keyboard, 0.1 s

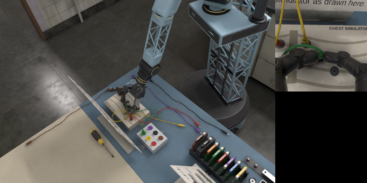R -215 1104 813, -57 76 -31, -56 -8 83, 5, tips 0 -16 157, 30 126 156, 0 12 159, -30 122 159. Base. Camera 1157, -10 77 63, 99 13 0

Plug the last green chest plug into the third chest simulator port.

> x5
